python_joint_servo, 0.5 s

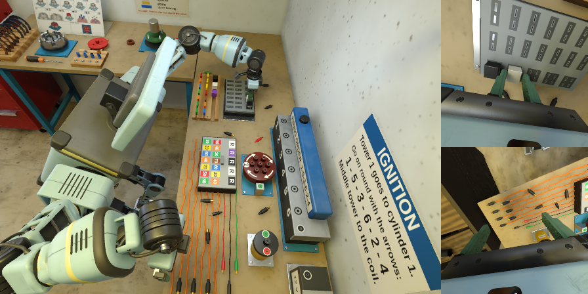R joints 20 132 40 91 132 -104 27, 441 -373 268, 0 0 -100, 0 100 0, 110. L joints -10 132 37 74 121 -82 18, 581 454 74, 1 0 -100, -13 99 0, 33. Torso joints 271. Base. Camera 543 -495 912, -5 58 -81, 98 17 6
right.servo_j([0.357, 2.306, 0.693, 1.587, 2.310, -1.823, 0.472])
right.gripper.move(0.110)
left.servo_j([-0.183, 2.306, 0.647, 1.295, 2.119, -1.437, 0.319])
left.gripper.move(0.033)
torso.move(0.271)
base.move(0.000, 0.000, 0.000)

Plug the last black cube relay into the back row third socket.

left.servo_j([0.095, 1.972, 0.616, 1.538, 1.913, -1.632, -0.395])
left.gripper.move(0.037)
